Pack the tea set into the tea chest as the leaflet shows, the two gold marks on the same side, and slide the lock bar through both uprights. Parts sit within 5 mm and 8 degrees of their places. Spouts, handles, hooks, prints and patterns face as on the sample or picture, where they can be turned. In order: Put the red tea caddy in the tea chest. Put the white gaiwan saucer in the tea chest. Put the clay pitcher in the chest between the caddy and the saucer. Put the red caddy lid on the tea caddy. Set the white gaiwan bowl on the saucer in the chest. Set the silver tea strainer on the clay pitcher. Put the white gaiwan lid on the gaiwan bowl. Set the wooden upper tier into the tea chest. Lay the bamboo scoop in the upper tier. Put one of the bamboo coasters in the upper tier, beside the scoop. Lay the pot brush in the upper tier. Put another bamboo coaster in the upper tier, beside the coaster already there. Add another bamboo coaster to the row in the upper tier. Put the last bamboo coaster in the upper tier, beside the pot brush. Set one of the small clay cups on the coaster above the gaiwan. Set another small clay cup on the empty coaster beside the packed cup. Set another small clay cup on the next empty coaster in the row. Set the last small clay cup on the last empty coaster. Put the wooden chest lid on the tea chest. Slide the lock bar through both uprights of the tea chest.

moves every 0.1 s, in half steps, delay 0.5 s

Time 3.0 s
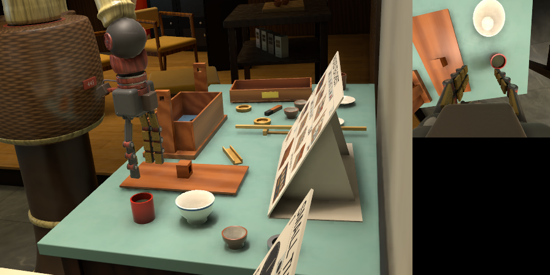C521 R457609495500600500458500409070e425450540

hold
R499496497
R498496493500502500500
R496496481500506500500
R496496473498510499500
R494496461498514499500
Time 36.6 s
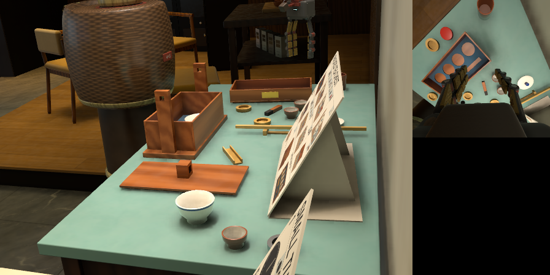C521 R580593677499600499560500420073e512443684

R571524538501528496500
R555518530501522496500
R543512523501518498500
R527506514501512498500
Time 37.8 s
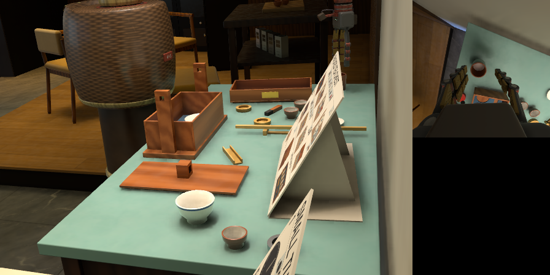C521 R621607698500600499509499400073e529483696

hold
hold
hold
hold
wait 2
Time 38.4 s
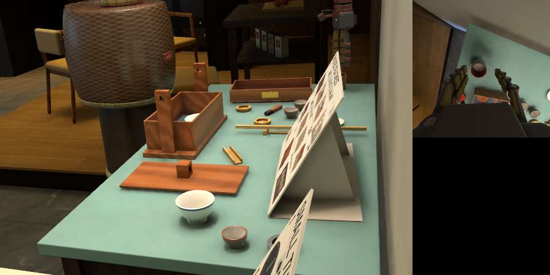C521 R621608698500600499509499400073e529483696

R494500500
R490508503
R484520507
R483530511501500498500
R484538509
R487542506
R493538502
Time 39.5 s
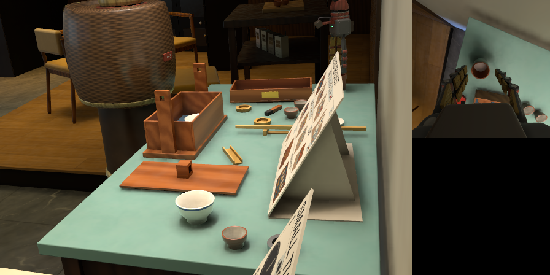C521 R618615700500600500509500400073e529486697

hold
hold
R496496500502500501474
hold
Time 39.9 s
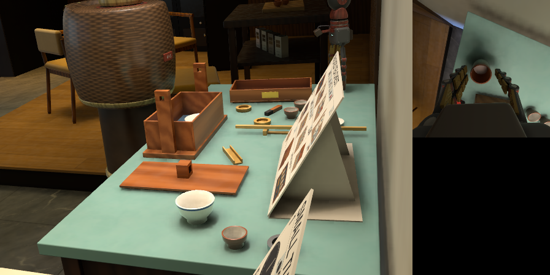C521 R618622700500600500509500400073e529492697

hold
R496494499
hold
hold
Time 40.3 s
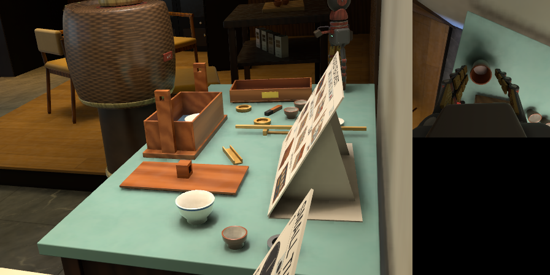C521 R618622700500600500509500400073e529493697

hold
hold
hold
R496496499500500500492
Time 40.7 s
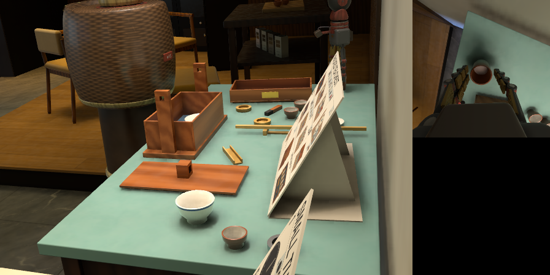C521 R618623700500600500509500400063e530493697

hold
hold
hold
hold
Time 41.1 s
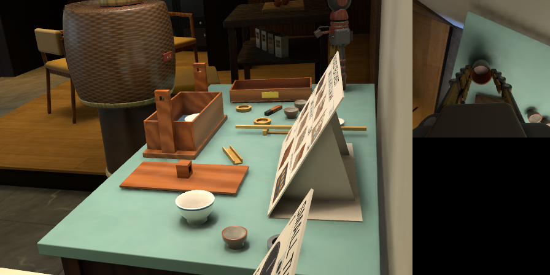C521 R618622700500600500509500400052e530493697

hold
R496486499
R494474498
R494454498
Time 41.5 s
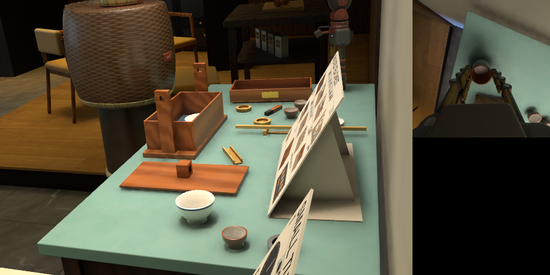C521 R618622700500600500509500400052e530494697

R489438496
R484430492500502500500
R478430485500504500500
R469434480500504500500
R463438475500506500500
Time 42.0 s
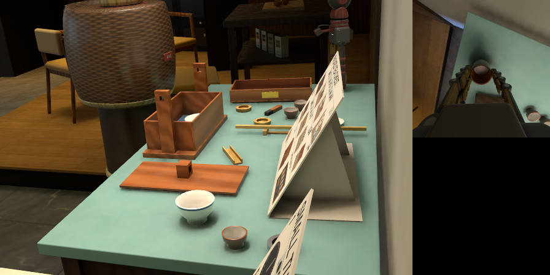C521 R618620700500600500509500400052e529492697

R455444468500508500500
R446450462499510502500
R431456452499512502500
R419462443499514502500
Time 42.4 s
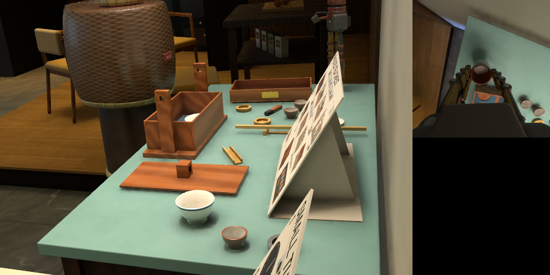C521 R615607698501600500507500400052e528478696

R409470435501516503500
R405478434501516503500
R404488431499516502500
R404494431499518502500
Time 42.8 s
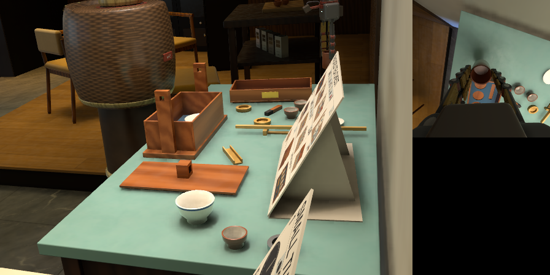C521 R605597691501600500501500400052e523462693

R404496431499518502500
R404496431500516500500
R404496431500516500500
R402496432499518502500
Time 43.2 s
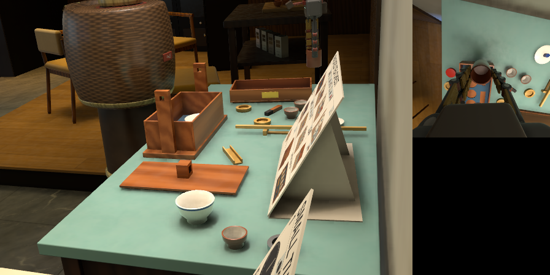C521 R587592679501600501491501400052e515447686

R404496431499518502500
R404496431499516502500
R404496431499516502500
R404496433499518502500
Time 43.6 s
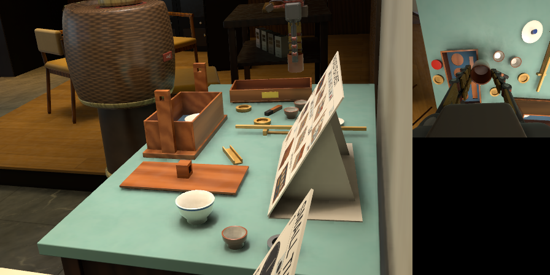C521 R568592665502600501479501402052e507438678

R404496433499518502500
R404496431499516502500
R405496429500516500500
R402496430499518502500
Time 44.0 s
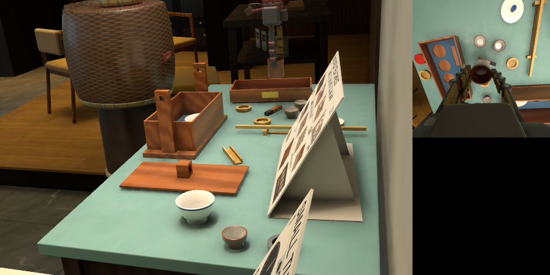C521 R549592651501600501467501406052e499432669

R402496430497518501500
R404496431497516501500
R404498433499516502500
R404496431499518502500
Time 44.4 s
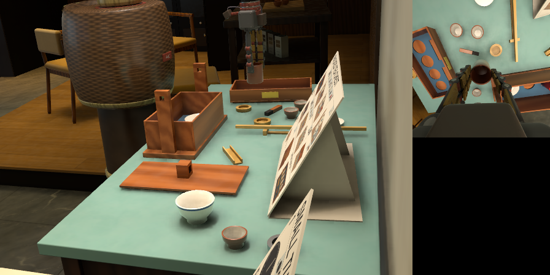C521 R530592638501600501456501410052e490428659

R404496431499518502500
R406496432499516502500
R409498435499516502500
R414496439497516501500
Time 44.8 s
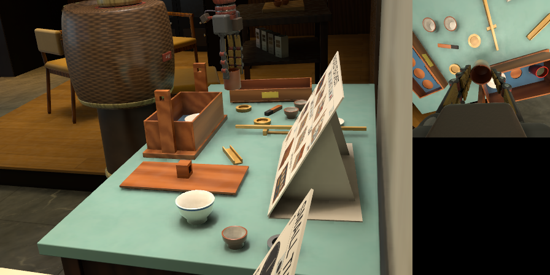C521 R510592624501600501446501416052e479425649

R427496450497512501500
R442496461497510501500
R461498474499506502500
R479496483499504502500
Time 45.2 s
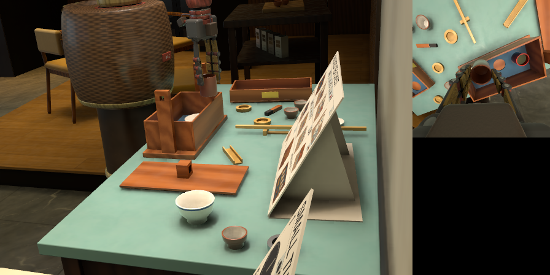C521 R491591610501600501436502423052e468424639

R490496492
hold
hold
hold
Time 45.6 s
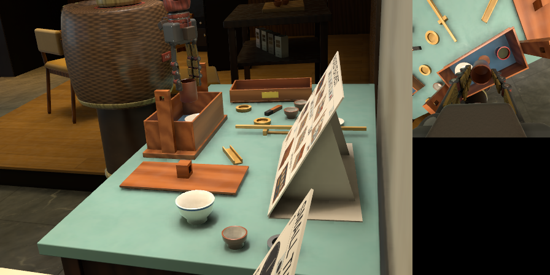C521 R477592601502600500429501429052e458424632

hold
hold
R502496505
hold
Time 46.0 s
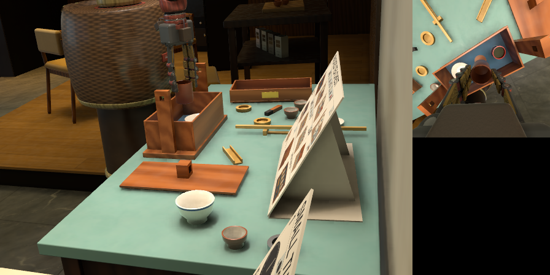C521 R475592599501600500428501430052e456424631

hold
hold
hold
hold
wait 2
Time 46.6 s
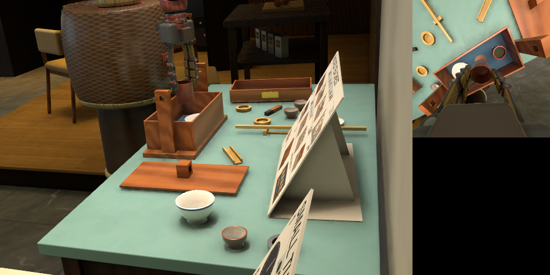C521 R476592599501600500428501430052e457424631

R500506506
R500518506
R500536506
R500550504500500500500
R500564506
R499566504
R499564504
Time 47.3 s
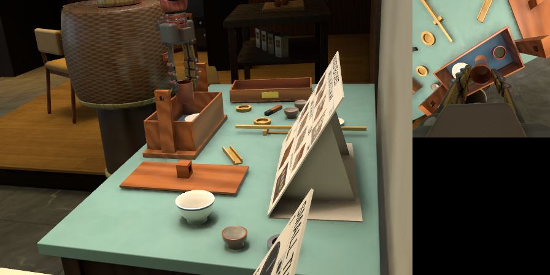C521 R476592600501600500428501430052e457424631

R499556502
R499542502
R499530504
R499520504
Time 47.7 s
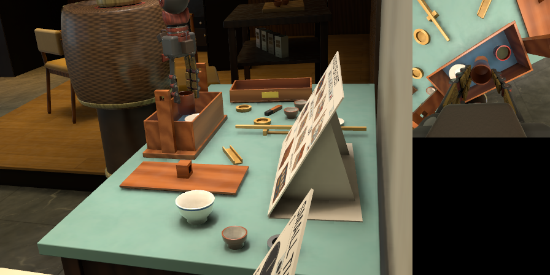C521 R476602600500600501428501430052e460433626

R499514504
R500506500
hold
hold
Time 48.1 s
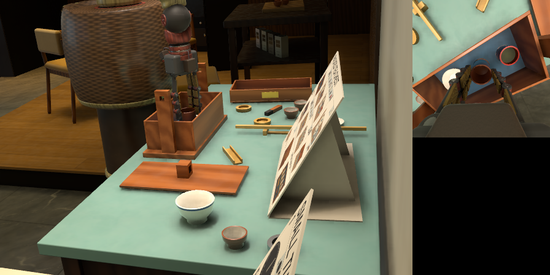C521 R476615600500600501428501430052e463444621

R499496502
hold
hold
hold
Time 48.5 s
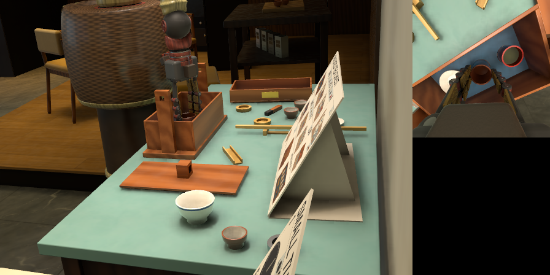C521 R476618600501600501429501430052e464447620

hold
hold
hold
hold
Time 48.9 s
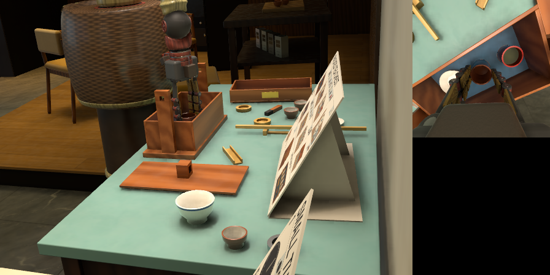C521 R476618600501600501429501430052e464447620

R499496502500500500512
hold
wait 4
R499496504
R499490502
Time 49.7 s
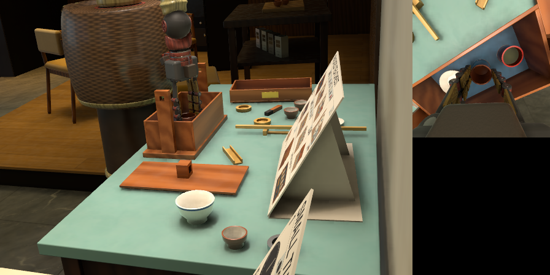C521 R476618600501600501428501430053e464447620

R499480502
R503460503
R505442510500502500500
R511432517
R515434523
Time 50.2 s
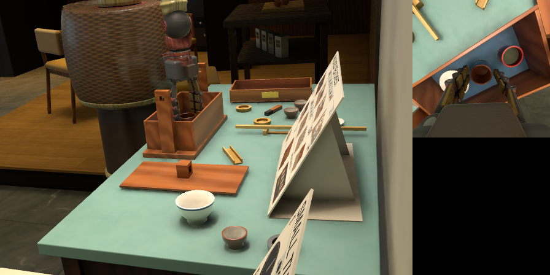C521 R476618600501600501428501430064e464446620

R523442530502502501500
R531448537502502501505
R540454547500504500500
R549460557500504500500
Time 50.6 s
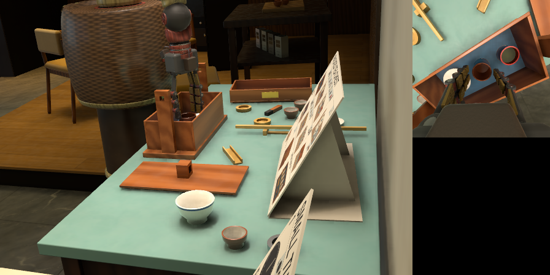C521 R477611601501600500428501430064e463440623

R558470572500506500500
R567478582502506501500
R573488588502506501500
R575498589501506498500
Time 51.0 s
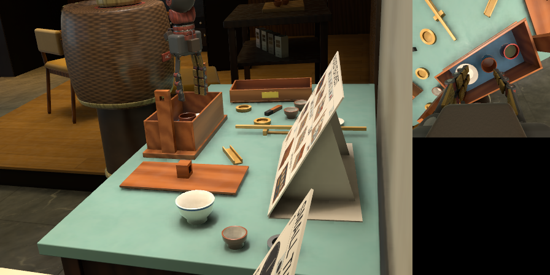C521 R481599606500600501427501431064e464430631

R574506591501506498500
R574510591503506499500
R575510589503506499500
R575510589501506498500
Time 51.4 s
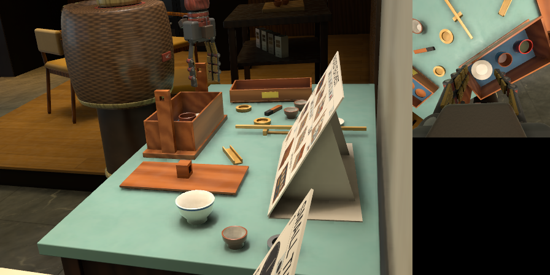C521 R493593619500600500425500434069e471424642

R573512588501506498500
R573512588503508497500
R573512588503508497500
R573512588503506499500
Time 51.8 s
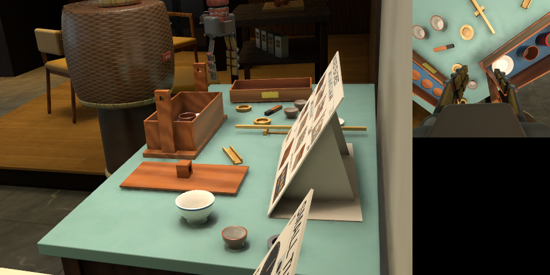C521 R508594637499600500422499437069e482425655

R573512588503506499500
R574510586503506499500
R572510586501506498500
R574510586501506498500
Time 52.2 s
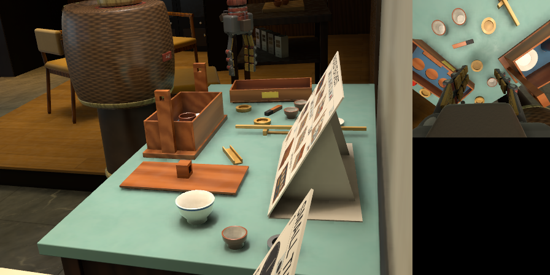C521 R524597655499600499419499441069e492429667

R574510586503506497500
R574512586503506497500
R572510586503506499500
R571510587503506499500
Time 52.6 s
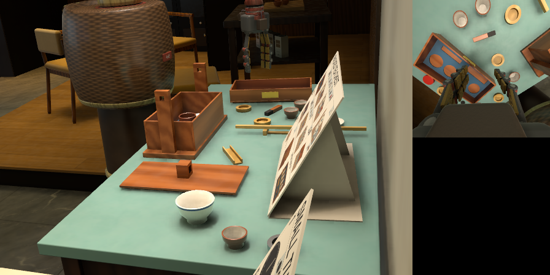C521 R539600672499600500416499445069e500433680

R574512586501508498500
R570518585501508498500
R567524582501506498500
R560532572503506499500
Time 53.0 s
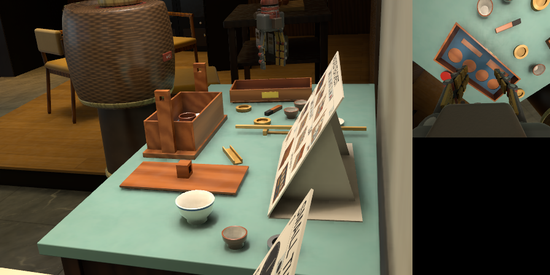C521 R555602690499600500414499449069e507439691

R546538554503506499500
R529540535503506499500
R513532518
R502520505501502496500
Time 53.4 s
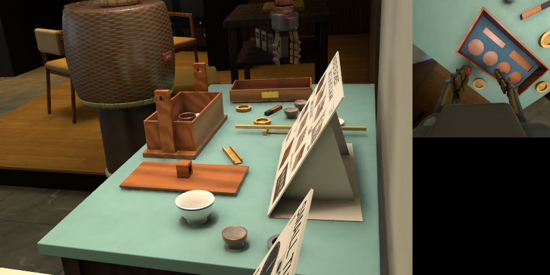C521 R570606707499600499412499453069e513448703

R498508499
hold
hold
hold
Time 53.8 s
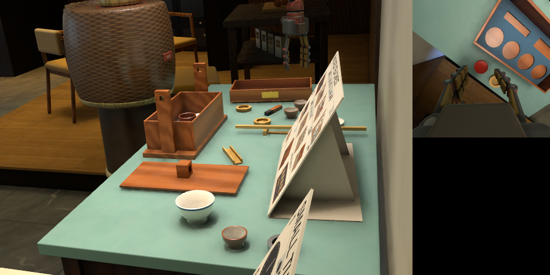C521 R580614719498600500410498457069e518460710

hold
R497496497
hold
hold
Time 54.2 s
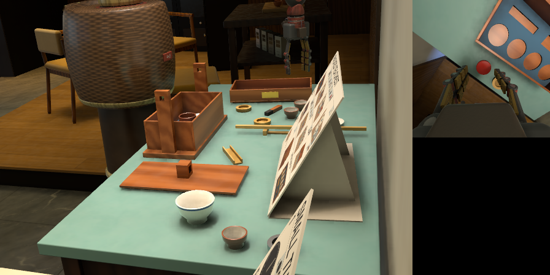C521 R581617720500600500409500458069e519463710

hold
hold
hold
hold
R494502498
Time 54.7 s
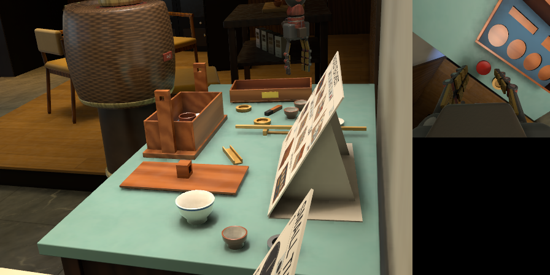C521 R581617720500600500409500458069e519463710

R492512499
R485528499
R485538499500498500500
R487540499
R494536500
R498526499
R496516499
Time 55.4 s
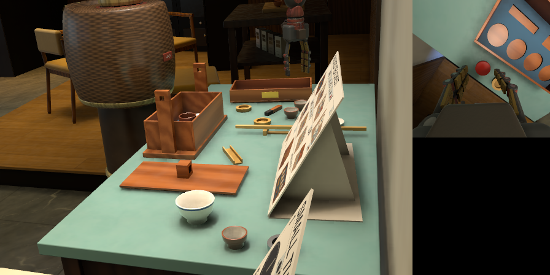C521 R580619720500600500409500458069e519464710

R498504499
hold
hold
R498496499499500497473
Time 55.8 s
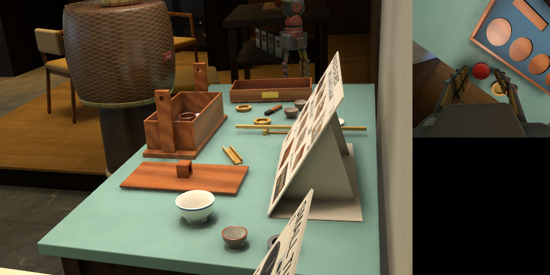C521 R579628720499600500410499457069e520470710

hold
R496496499500500500500
hold
hold
hold
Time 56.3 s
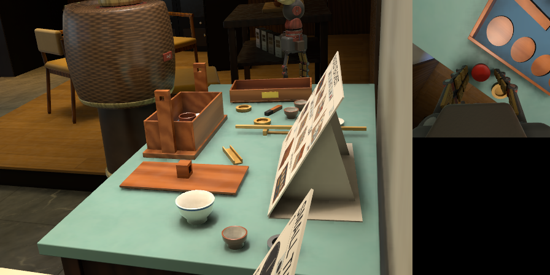C521 R579630720499600500410499457069e521472711

R498496499
hold
hold
hold
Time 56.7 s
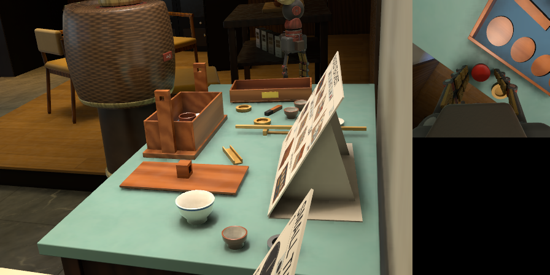C521 R579630720500600500410500457067e521472711

R498496499500500500492
hold
hold
hold
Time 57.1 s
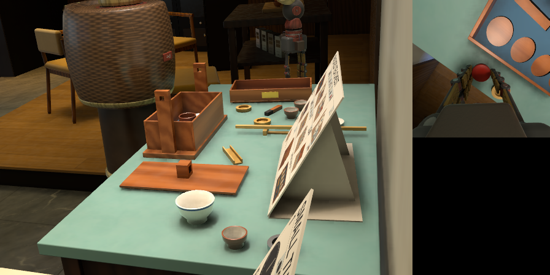C521 R579630720500600500410500457048e521472711

R496496499501500498504
hold
hold
hold
R498488499
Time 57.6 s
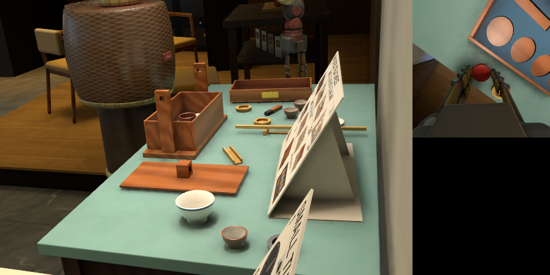C521 R579630720500600500410499457047e521472711

R498476499
R496456499
R493442495
R491430490500502500500
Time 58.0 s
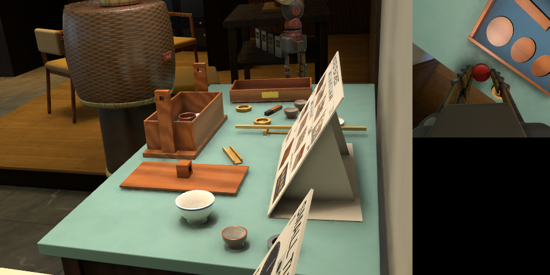C521 R579630720500600500410500457047e521472711

R487430484
R483432478499504502500
R478434474499504502500
R474440468499506502500
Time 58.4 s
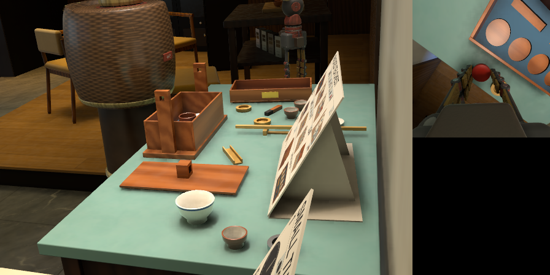C521 R579624720501600500410501457047e520469710

R469444463500506500500
R462450453500506500500
R455454444500508500500
R446458430499510502500
